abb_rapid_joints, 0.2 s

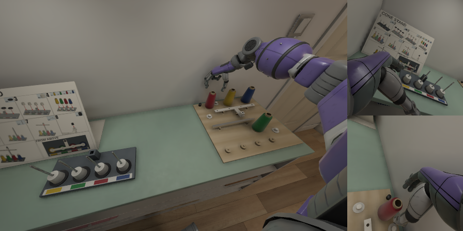R joints 102 74 -74 64 115 -64 -52, 534 -497 149, 0 1 -100, 83 56 1, 68, tips 15 5 124, 24 88 125, 6 88 125, -10 40 66. L joints 136 120 -119 104 146 -56 -15, 337 394 176, 6 -86 -50, -100 -7 0, 96, tips 15 12 123, 21 -106 124, 4 -106 125, -13 -107 122. Torso joints 409. Base. Head -29 46. Camera 165 -39 491, 61 -34 -72, -48 -87 0
T_ROB_R: MoveAbsJ [102.5,74.5,-74.0,63.9,114.7,-64.3,-52.2], vmax, fine, tool0;
T_ROB_R: g_MoveTo 67.6;
T_ROB_R: Set_thumb [14.9,5.3,124.2];
T_ROB_R: Set_index [23.6,87.8,125.4];
T_ROB_R: Set_middle [6.1,88.0,125.1];
T_ROB_R: Set_ring [-9.9,40.3,65.7];
T_ROB_L: MoveAbsJ [136.2,119.6,-119.0,104.3,146.4,-55.6,-15.4], vmax, fine, tool0;
T_ROB_L: g_MoveTo 96.0;
T_ROB_L: Set_thumb [15.0,12.0,123.1];
T_ROB_L: Set_index [21.1,-105.7,124.2];
T_ROB_L: Set_middle [4.0,-106.2,125.3];
T_ROB_L: Set_ring [-12.5,-106.9,121.6];
Set_torso [409.3];
Set_base [0.0,0.0,0.0];
Set_head [-29.0,45.8];

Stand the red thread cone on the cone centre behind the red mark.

T_ROB_R: MoveAbsJ [102.5,74.5,-74.0,64.1,114.4,-64.1,-52.0], vmax, fine, tool0;
T_ROB_R: g_MoveTo 68.1;
T_ROB_R: Set_thumb [15.0,5.3,124.0];
T_ROB_R: Set_index [23.8,88.7,125.4];
T_ROB_R: Set_middle [6.1,88.2,125.1];
T_ROB_R: Set_ring [-9.9,40.4,65.7];
Set_base [-0.2,-0.1,0.0];
Set_head [-28.8,45.8];
